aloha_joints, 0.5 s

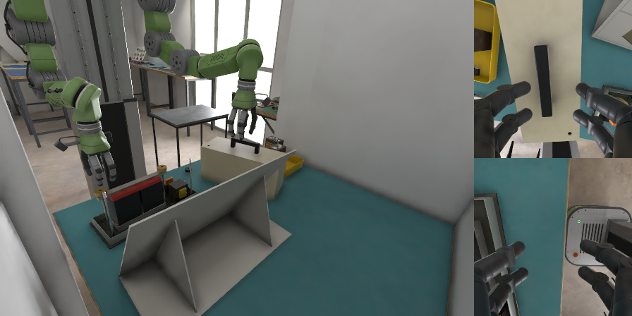R joints -4 -30 25 105 136 125 -43, 326 -182 91, 0 0 -100, -100 -5 0, 64, tips 18 -40 146, 18 40 147, -18 39 147, -18 -40 147. L joints 4 2 57 47 130 135 -131, 551 233 214, -1 -1 -100, 24 -97 1, 52, tips 18 34 147, 18 -34 147, -18 -34 147, -18 34 146. Torso joints 834. Base. Camera 1054 -349 494, -59 67 -45, 72 69 7
[0.078, 0.035, 1.000, 0.816, 2.268, 2.357, -2.287, 0.41, 0.018, 0.034, 0.147, 0.018, -0.034, 0.147, -0.018, -0.034, 0.147, -0.018, 0.034, 0.146, -0.066, -0.522, 0.445, 1.826, 2.372, 2.182, -0.751, 0.50, 0.018, -0.040, 0.146, 0.018, 0.040, 0.147, -0.018, 0.039, 0.147, -0.018, -0.040, 0.147, 0.834, 0.000, 0.000, 0.000]

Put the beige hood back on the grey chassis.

[0.107, 0.066, 0.979, 0.809, 2.264, 2.354, -2.233, 0.41, 0.018, 0.034, 0.147, 0.018, -0.034, 0.147, -0.018, -0.033, 0.147, -0.018, 0.034, 0.146, -0.070, -0.526, 0.442, 1.831, 2.374, 2.177, -0.741, 0.51, 0.018, -0.041, 0.146, 0.018, 0.039, 0.147, -0.018, 0.040, 0.147, -0.018, -0.040, 0.147, 0.834, 0.000, 0.000, 0.000]
